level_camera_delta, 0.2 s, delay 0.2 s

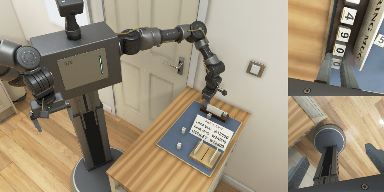R -344 697 601, 0 100 0, -88 0 -47, 110. L 403 1080 1085, 0 100 0, -62 0 -78, 17. Base. Camera 1129, 0 68 73, 100 0 0

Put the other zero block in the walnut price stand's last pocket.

R500500500 L500500501500500500510 B500500500
